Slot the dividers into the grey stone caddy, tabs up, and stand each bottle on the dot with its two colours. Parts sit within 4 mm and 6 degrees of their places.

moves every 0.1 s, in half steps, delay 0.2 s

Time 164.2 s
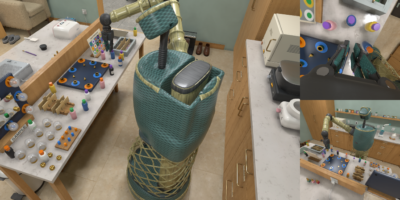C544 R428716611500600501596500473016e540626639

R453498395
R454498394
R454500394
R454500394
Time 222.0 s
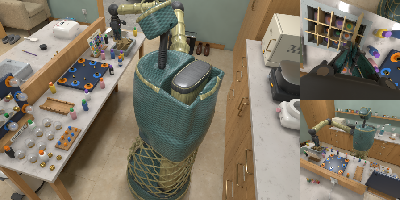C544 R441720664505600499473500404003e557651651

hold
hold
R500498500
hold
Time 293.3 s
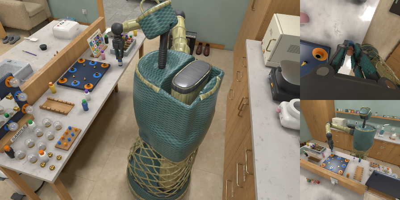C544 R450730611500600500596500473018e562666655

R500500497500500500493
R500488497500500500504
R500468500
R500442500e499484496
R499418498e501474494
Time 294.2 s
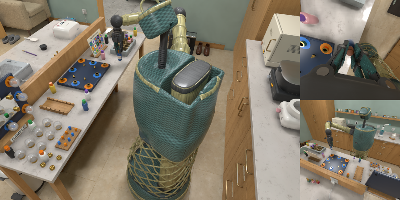C544 R450712612500600500596500473017e563658653

R490458574
R485482588
R484496596
R484500596503500500500
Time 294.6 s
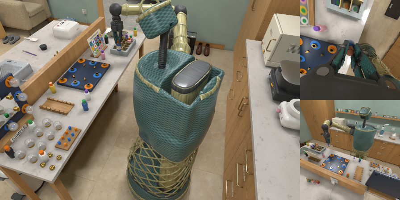C544 R448699625500600499596499473017e565657653

R484500596
R484500596
R484502596
R484502596e482512504
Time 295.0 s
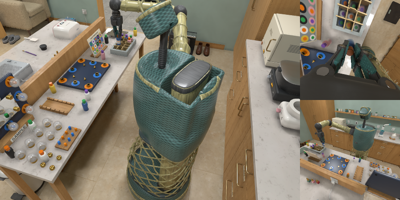C544 R445699646500600499596500473017e564658653

R486500595
R487500590
R487504577
R489510560
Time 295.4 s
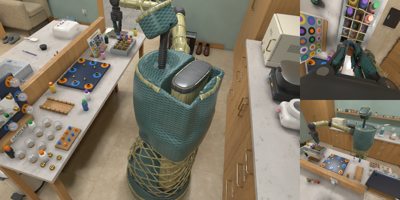C544 R442699667500600499596499473017e560659653

R492516542
R494522525
R497522510
R498518501
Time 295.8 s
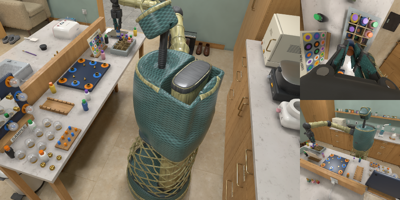C544 R440702679500600500596500473017e557660654

R499512498
hold
hold
hold
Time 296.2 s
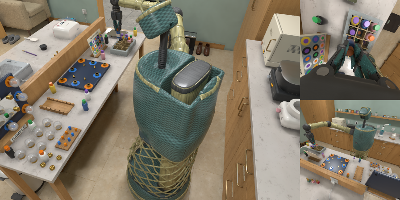C544 R440705680500600500596500473017e557661654

R498510497
R498526497
R499538498
R500540500
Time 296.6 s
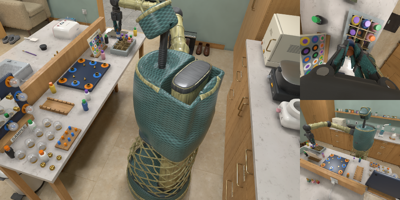C544 R440708680500600500596500473017e557662654

R499538498
R499538498
R500540497
R502542499
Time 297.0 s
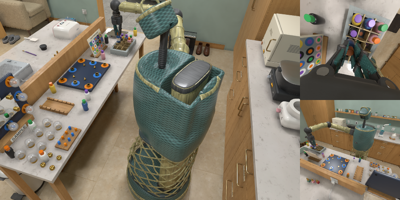C544 R440717680500600500596500473017e557665655

R500540500
R499536498e502520503
R499524498
R500514497
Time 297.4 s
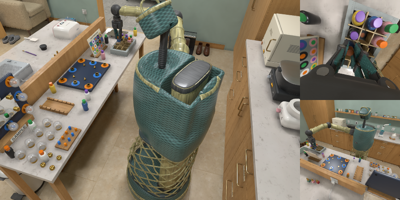C544 R440726680500600500596500473017e557669655

R500504497
hold
hold
R499500498500500500512
hold
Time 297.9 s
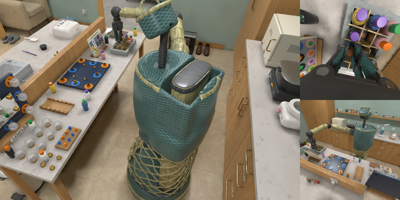C544 R440728680500600500596500473017e558670656

hold
hold
R500486500
R500466500
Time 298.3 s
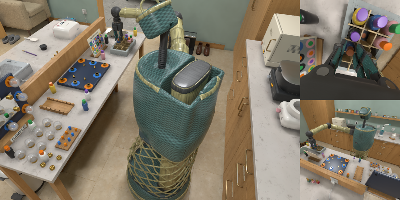C544 R440728680500600500596500473030e558670656

R496448501
R487444506
R470456516
R451480528
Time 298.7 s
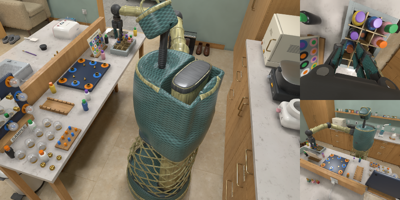C544 R439720680500600500596500473030e556666655

R433496540
R420500548
R419500549501498502500
R420498548
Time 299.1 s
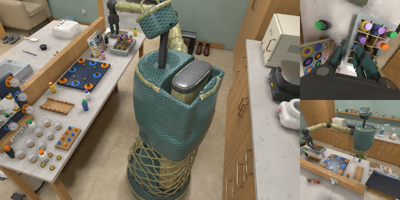C544 R428716687500600499596499473030e540664654

R431502542e412512483
R444510532
R462516523
R478518515
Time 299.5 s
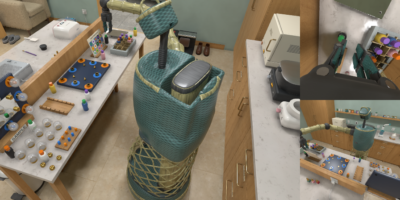C544 R412716697500600499596500474030e521666650

R489514509
hold
R500502500
R502500499
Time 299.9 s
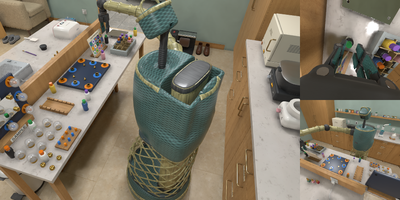C544 R407720700500600500596500474030e516667649

hold
R499500498
hold
R499506498
R498518501
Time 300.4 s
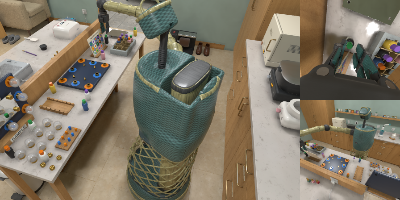C544 R407720700500600500596500474030e517667649

R498532501
R499540498
R499536498
R499526498
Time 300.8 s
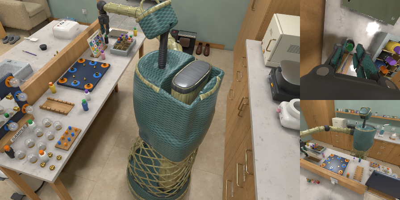C544 R407727700500600500596500474030e517670649

R499516498
hold
hold
hold
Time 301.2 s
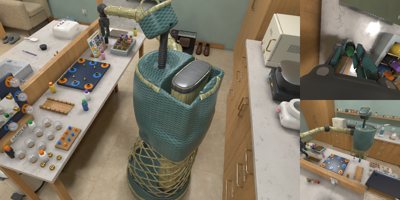C544 R407731700500600500596500474030e517672650

R500498497499500498482
hold
hold
hold
R500488500
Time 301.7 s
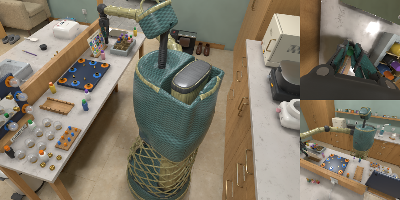C544 R407731700500600499596499474017e516672649

R500466500501500502494
R499440498
R500416497
R503404495
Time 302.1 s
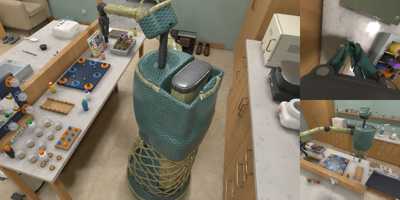C544 R407724700500600500596500474017e516669649

R514402489
R532414482
R552430472499500498500
R568456464499500498500
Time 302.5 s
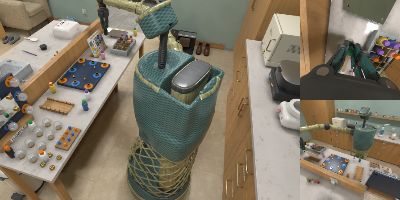C544 R410705698500600500596501473017e520660648

R579480455
R587496452
R590500449e605510517
R587500452e597514513
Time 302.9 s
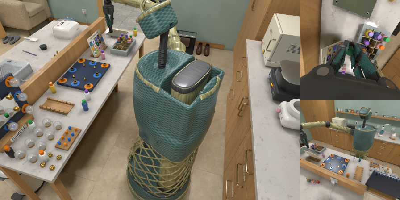C544 R427699690500600501596501474017e540657652

R582502453e590514508
R572504459
R558510467
R538516477
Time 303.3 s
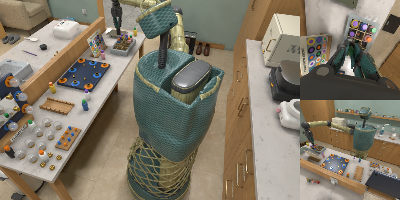C544 R444699680500600501596500474017e560660654

R522524485
R508524491499500498500
R505520496
R502512499
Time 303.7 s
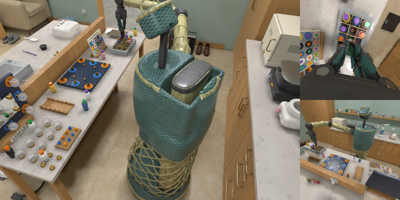C544 R450703677500600500596500474017e567662654

hold
hold
hold
R498512497
R498526497
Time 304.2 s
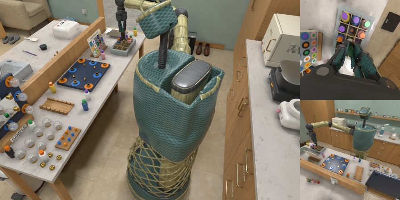C544 R450705677500600500596500473017e567663654

R499538498
R499540498
R500540497
R499538498
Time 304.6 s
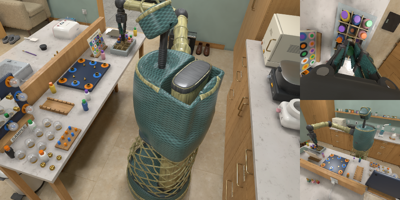C544 R450711677501600500596499473017e567665654

R499540498
R500542500
R500542500
R500536497e502520503
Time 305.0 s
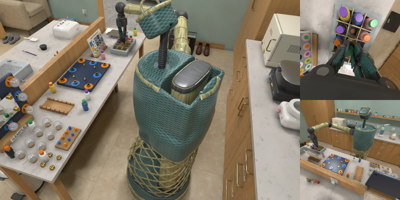C544 R450720677500600500596499473017e568668655

R500524497
R499512498
R500504500
hold
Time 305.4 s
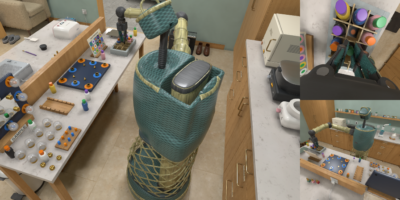C544 R450727677500600500596500473017e568670655

hold
R499502498500500500513
hold
hold
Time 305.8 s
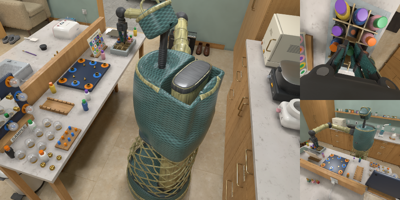C544 R450728677500600500596500473017e568670655

R502498499
R502486499
R500464497
R495448494
